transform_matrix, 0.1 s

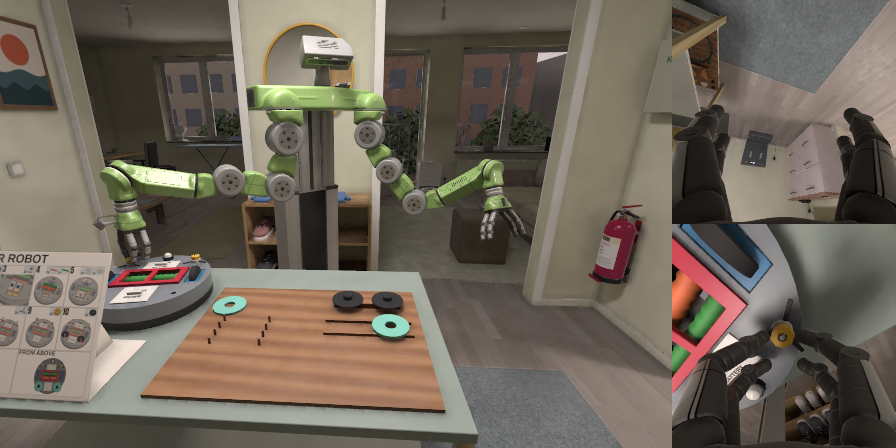R -26 -683 95, 0 0 -100, -96 -28 0, 30, tips 19 -23 147, 18 23 147, -18 23 146, -18 -23 147. L 550 454 73, 41 -14 -90, 32 95 0, 126, tips 18 74 147, 18 -74 147, -18 -74 147, -18 74 147. Base. Camera 1123 -725 506, -77 55 -31, 59 81 -1
right matrix: 0.282 -0.959 0.002 -0.026 -0.959 -0.282 -0.004 -0.683 0.004 -0.001 -1.000 0.095; gripper: 0.030; thumb: 0.019 -0.023 0.147; index: 0.018 0.023 0.147; middle: -0.018 0.023 0.146; ring: -0.018 -0.023 0.147
left matrix: -0.851 0.324 0.413 0.550 0.291 0.946 -0.142 0.454 -0.437 -0.001 -0.900 0.073; gripper: 0.126; thumb: 0.018 0.074 0.147; index: 0.018 -0.074 0.147; middle: -0.018 -0.074 0.147; ring: -0.018 0.074 0.147
base: 0.000 0.000 0.000

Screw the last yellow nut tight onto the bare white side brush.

right matrix: 0.295 -0.955 0.000 -0.026 -0.955 -0.295 -0.004 -0.683 0.004 0.001 -1.000 0.096; thumb: 0.019 -0.023 0.146; ring: -0.018 -0.022 0.147
left matrix: -0.851 0.324 0.413 0.551 0.291 0.946 -0.143 0.454 -0.437 -0.002 -0.900 0.073
